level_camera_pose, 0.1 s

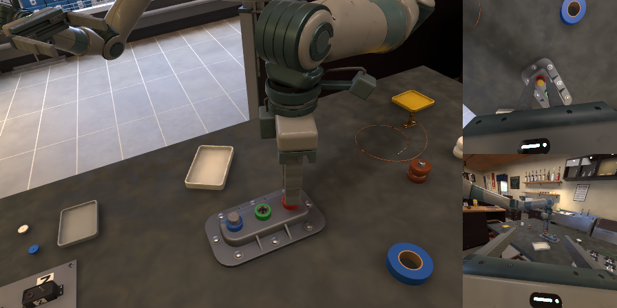R -362 219 692, 86 7 -50, -50 3 -86, 128. L 54 400 363, 0 100 0, -4 0 -100, 29. Camera 465, -7 65 76, 99 11 0
R410555423586507450450503414128 L514600341500600500496500400029

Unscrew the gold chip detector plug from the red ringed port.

R409555423 L513600340500600500444500417029
